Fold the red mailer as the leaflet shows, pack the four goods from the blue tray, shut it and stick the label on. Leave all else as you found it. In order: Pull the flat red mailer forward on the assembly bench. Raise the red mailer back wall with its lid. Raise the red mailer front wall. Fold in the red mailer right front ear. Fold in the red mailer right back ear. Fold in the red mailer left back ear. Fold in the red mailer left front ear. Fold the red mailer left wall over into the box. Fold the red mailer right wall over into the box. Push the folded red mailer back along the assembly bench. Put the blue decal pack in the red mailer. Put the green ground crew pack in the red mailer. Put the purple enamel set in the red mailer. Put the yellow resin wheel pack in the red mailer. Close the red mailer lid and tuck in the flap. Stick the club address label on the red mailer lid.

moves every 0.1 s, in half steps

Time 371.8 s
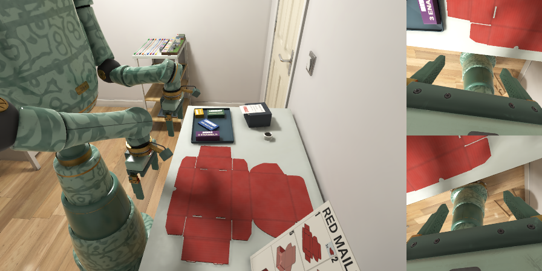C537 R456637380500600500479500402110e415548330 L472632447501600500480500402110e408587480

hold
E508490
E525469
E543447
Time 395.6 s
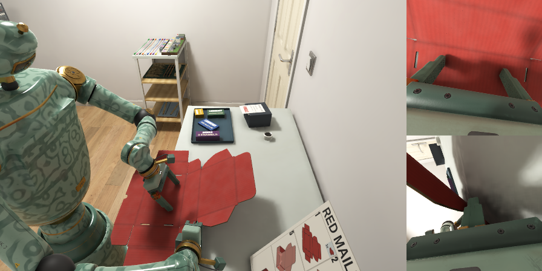C537 R495668366521538590496592462000e411642315 L471673396549587495489500401109e435638470

R489474515520492498500
R486468520522490498500
R480460520522488500500
R474452519522486502500
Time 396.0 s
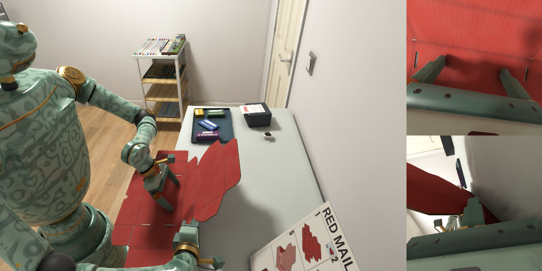C537 R491663367515525596499597475000e411643316 L471673396549587495490500400109e435638470

R459450516516486502500
R447450515510486501500
R439464514506490501500
R437476514
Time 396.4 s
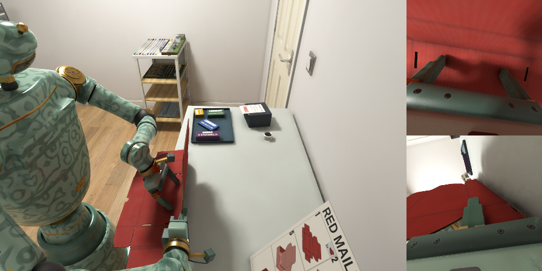C537 R481656368506519598500598480000e406646311 L471672396549587495490500400109e436638470

R443486516 L492536499
R453490517
R472502505
hold
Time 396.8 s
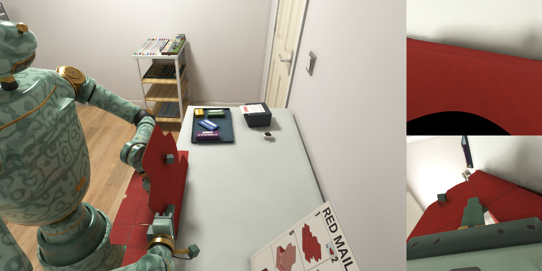C537 R472654370506518598500598482000e398649308 L470673396548587495489500401109e435638469

hold
hold
R519514486492504501500
R536526474484508500500
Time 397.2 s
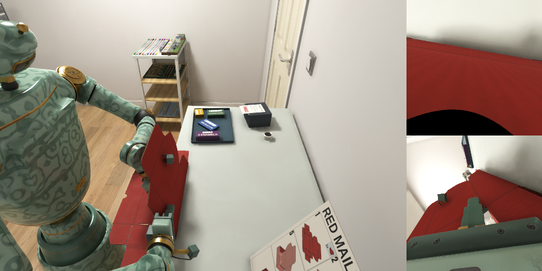C537 R473655370507519598500598481000e398649307 L470673396548587495489500401109e435638469

R541532464478510500500
R534532462474510501500
R528536459470508501500
R520542456470508501500
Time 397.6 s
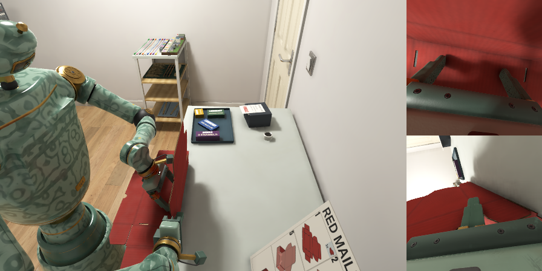C537 R480657365514534593499594466000e402645306 L470673396548587495489500401109e435638469

R511542453470506501500
R499542452470506501500
R492538457472504501500
R495512470476504498500
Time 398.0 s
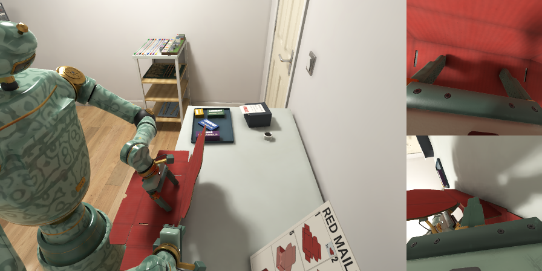C537 R481664356518551584496586449000e400643301 L470673396548588495489500401109e435638470

R486500485474500501500
R478494498474496505500e500484484
R475492509477492508500
R475490515479492510500
